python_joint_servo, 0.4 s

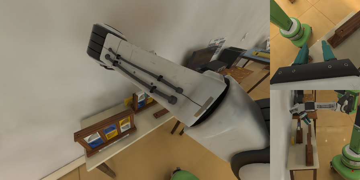R joints 7 101 120 88 -122 -99 -24, 600 -252 267, -34 58 -74, 87 48 -2, 41. Torso joints 513. Base. Head -60 41. Camera 485 122 642, 38 -65 -66, -86 -50 0
arm.servo_j([0.124, 1.758, 2.088, 1.530, -2.137, -1.736, -0.416])
arm.gripper.move(0.041)
torso.move(0.513)
base.move(0.000, 0.000, 0.000)
head.move(-1.043, 0.719)

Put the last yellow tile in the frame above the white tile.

arm.servo_j([-0.166, 1.666, 2.127, 1.441, -2.317, -1.586, -0.666])
torso.move(0.514)
head.move(-1.041, 0.719)
